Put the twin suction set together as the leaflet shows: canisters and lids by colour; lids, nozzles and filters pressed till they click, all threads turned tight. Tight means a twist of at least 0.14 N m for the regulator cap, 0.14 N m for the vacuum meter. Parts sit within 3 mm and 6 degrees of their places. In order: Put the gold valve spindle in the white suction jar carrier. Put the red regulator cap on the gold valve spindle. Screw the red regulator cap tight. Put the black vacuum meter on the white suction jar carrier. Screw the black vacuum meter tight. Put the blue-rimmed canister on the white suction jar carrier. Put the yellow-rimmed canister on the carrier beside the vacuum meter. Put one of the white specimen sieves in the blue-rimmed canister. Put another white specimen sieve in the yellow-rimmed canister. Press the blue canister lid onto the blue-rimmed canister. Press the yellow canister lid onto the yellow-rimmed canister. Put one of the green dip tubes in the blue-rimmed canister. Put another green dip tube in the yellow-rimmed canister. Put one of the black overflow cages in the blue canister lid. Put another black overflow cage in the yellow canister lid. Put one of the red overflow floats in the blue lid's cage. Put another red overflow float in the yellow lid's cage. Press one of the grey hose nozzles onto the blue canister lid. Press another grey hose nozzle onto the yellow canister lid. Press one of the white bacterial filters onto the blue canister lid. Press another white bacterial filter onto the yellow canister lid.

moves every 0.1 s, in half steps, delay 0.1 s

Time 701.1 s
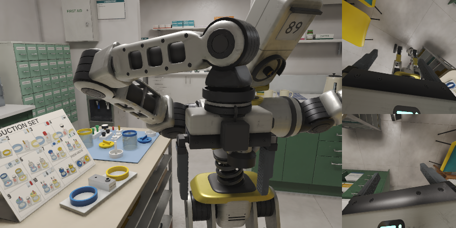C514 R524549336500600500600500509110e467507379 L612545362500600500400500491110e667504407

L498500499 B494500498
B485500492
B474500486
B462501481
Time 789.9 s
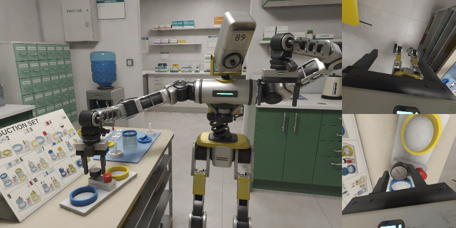C514 R429610468500600500600500501055e450563537 L598545472500600500402500520110e664504499

R499504502500448500500
R500502500500414500500
R501500498500394500500
R500500500500390500500
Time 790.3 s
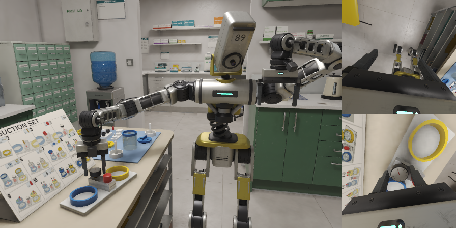C514 R428611469500600500589500545055e450563537 L598545472500600500402500520110e664504499

R500500500500390500500
R500500500500390500500
R500500500500388500500
R500500500500388500500
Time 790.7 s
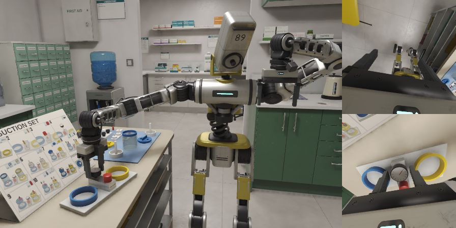C514 R428611469500600501529499596055e449561537 L598545472500600500402500520110e664504499

R500500500500390500500
R500500500500390500500
R500500500498390499500
R500500500500390500500
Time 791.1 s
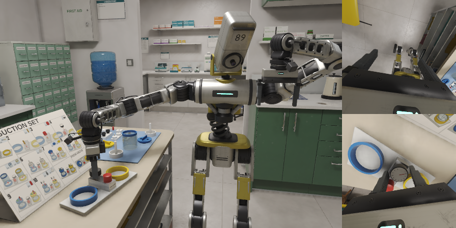C514 R429611469500600500450500587055e449560538 L598545472500600500402500520110e664504499

R500500500500390500500
R500500500500390500500
R500500500500390500500
R500498500500388500500
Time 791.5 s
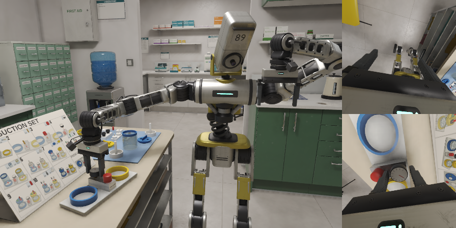C514 R428611469500600500403500524055e449559538 L598545472500600500402500520110e664504499

R500500500500388500500
R500500500500390500500
R500500500500390500500
R500500500500392500500
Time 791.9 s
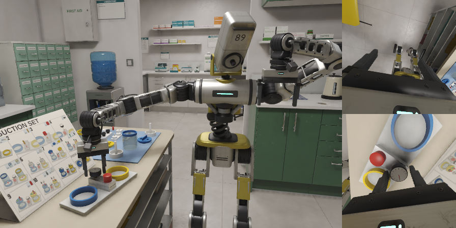C514 R429611469500600500416500446055e448559538 L598545472500600500402500520110e664504499

R500500500500426500500
R500500500500470500500
hold
R500500500500500500494
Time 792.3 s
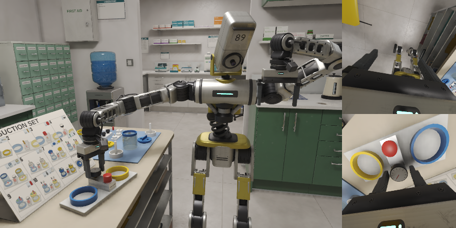C514 R429611469500600500447500415055e448558538 L598545472500600500402500520110e664504499

hold
hold
R500500500500500500494
hold
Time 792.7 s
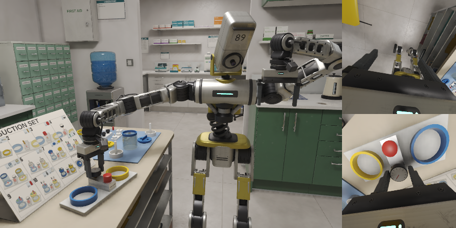C514 R429611469500600500447500415043e448558538 L598545472500600500402500520110e664504499

R498500499500500500494
hold
R498500499500500500494
R498500499500504500500
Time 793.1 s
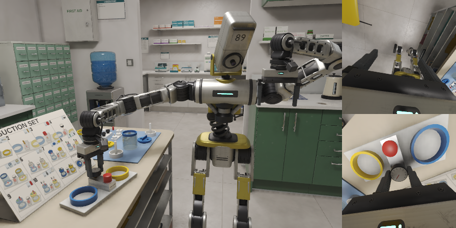C514 R429611469500600500447500415043e448558538 L598545472500600500402500520110e664504499

R498500499500536500500
R498500499500578500500
R498500499500604500500
R498500499500610500500
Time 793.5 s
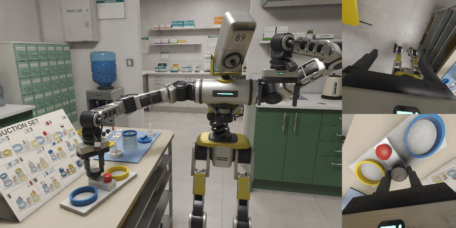C514 R429611469500600500410500457043e448559538 L598545472500600500402500520110e664504499

R498500499500610500500
R498500499500610500500
R498500499500612500500
R498500499500612500500
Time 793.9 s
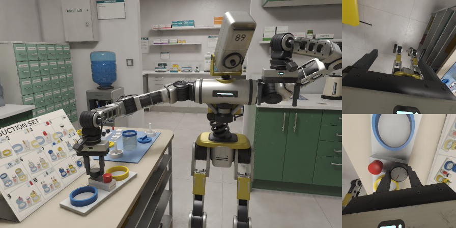C514 R429611469500600500406500535043e449560538 L598545472500600500402500520110e664504499

R498500499500610500500
R498500499500610500500
R498500499500612500500
R498498499499612502500
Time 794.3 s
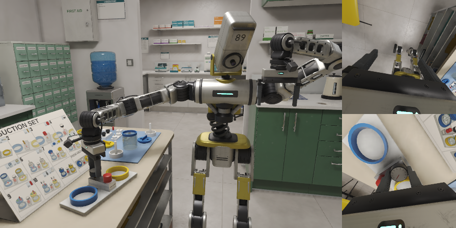C514 R429611469500600501460500592043e449561537 L598545472500600500402500520110e664504499

R498498499499610502500
R498498499500610500500
R498498499500610500500
R498498499499610502500
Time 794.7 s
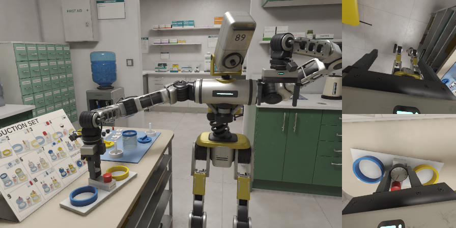C514 R429611469500600500528500596043e449562537 L598545472500600500402500520110e664504499

R498498499499596502500
R498498499500580500500
R501498498500562500500
R501498498500550500500
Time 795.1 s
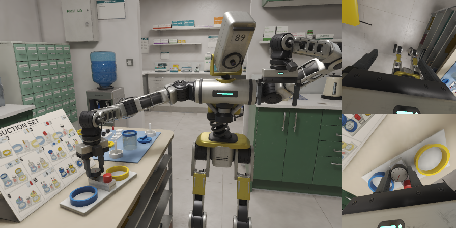C514 R428611469500600500576500565043e449562537 L598545472500600500402500520110e664504499

R501500498500536500500
R499500497500526500500
R498500499500516500500
hold
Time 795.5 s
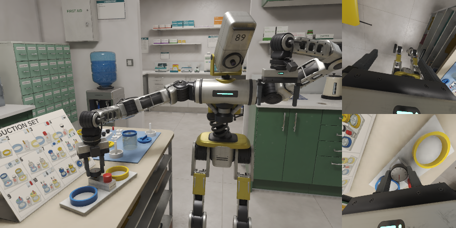C514 R429611469500600501587500549043e450563537 L598545472500600500402500520110e664504499

hold
R499500497497502501513
hold
R500500500500502500500
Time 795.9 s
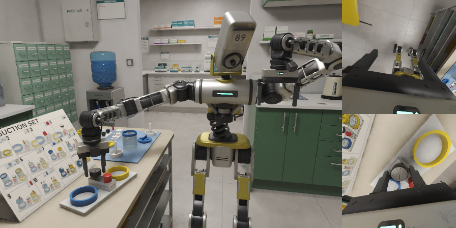C514 R428611468500600499588500548055e450563537 L598545472500600500402500520110e664504499

hold
R500498500
R500482500
R501460503
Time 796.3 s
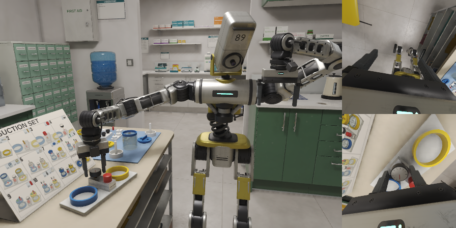C514 R428608469500600500588500548055e450562537 L598545472500600500402500520110e664504499

R505444518500498500500
R513442539500494500500
R519448562500490500500
R527458579500488500500
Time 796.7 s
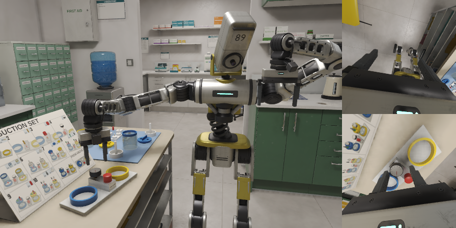C514 R431598476499600500586501551055e446559545 L598545472500600500402500520110e664504499

R529466589501486498500
R531470594501486498500
R531474594501486498500
R531476594503486499500
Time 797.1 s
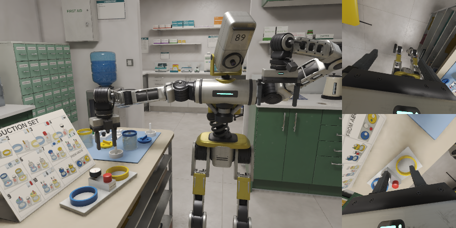C514 R438590498499600499580501560055e441553566 L598545472500600500402500520110e664504499

R531478594503486499500
R531484594501486498500
R526498576501488498500
R518514555501492498500
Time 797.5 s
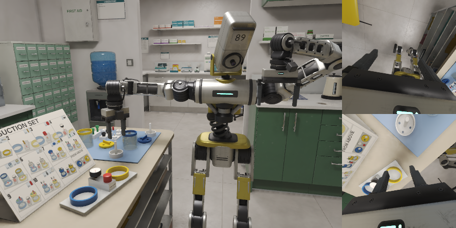C514 R444588515499600500574501567055e443540586 L598545472500600500402500520110e664504499

R511516529
R504508511501498498500
hold
R500500500
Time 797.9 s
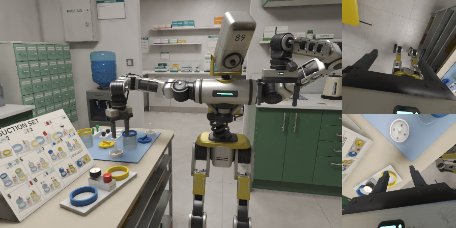C514 R444590518500600500573500568055e445537590 L598545472500600500402500520110e664504499

hold
B504500507
B511500520
R500500496 B520501537
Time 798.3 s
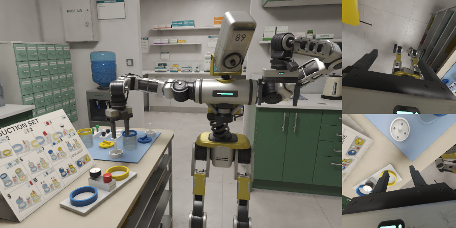C514 R446590510500600500570500571055e444537585 L601545470500600500401500517110e665504499

L502502496 B528501552
R502500496 B534502562
B537502568
R501500498 B538502569
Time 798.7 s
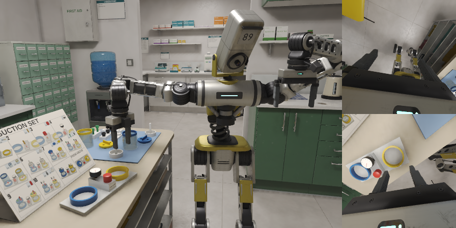C514 R458590473500600500556500583055e441538549 L618545463500600500400500498110e674504503

R503500499 L502500501 B536502566
B531502558
B524502546
R498498504 B516501530
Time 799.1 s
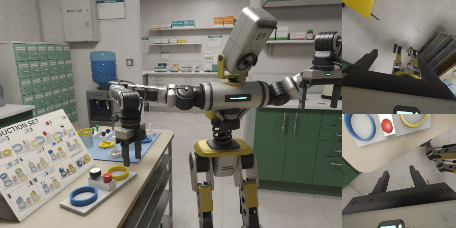C514 R473590443500600500542500591055e445538512 L633546459500600500402500482110e683504509

B507500513
R496500503 L496500500 B503500496
B503500482
B507500468
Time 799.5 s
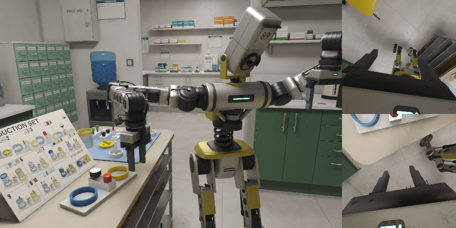C514 R472590443500600500543500590055e446537510 L632545457500600500401500483110e683504506

R498502499 B511499456
R497500501 L499500497 B514499445
B516499436
R499500502 B517499429
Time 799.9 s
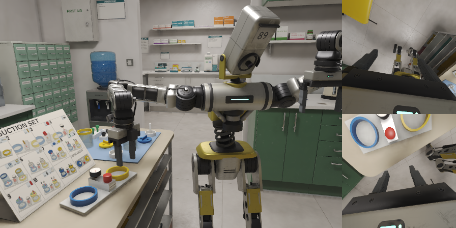C514 R457590457500600500559500581055e444537525 L617545441500600500400500501110e677504484

B518499425
L498500499 B518499424
B518499425
B517499428
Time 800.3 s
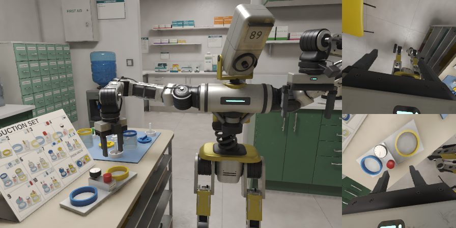C514 R444590474500600500573500568055e445537547 L597546427500600500402500521110e663504454

B515499435
B513499444
B511499454
L502500501 B508500466
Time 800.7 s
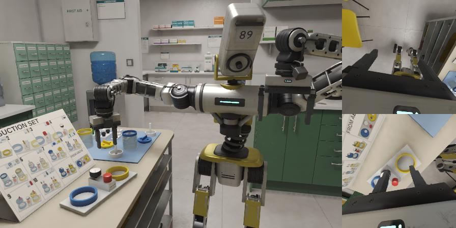C514 R435590492500600500584500554055e448537563 L578545419500600500407500538110e647504434

R501500498 B505500480
L504498502
R501500498 B500500498
L502500501 B500500498
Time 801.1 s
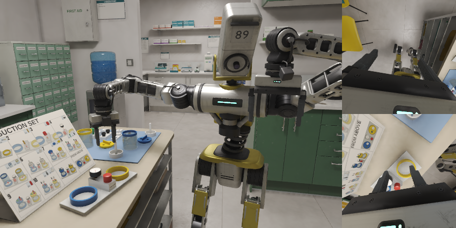C514 R434590495500600500586500551055e449537566 L574545417500600500409500541110e644504430

B501500496
B502500494
B502500492
B502500490
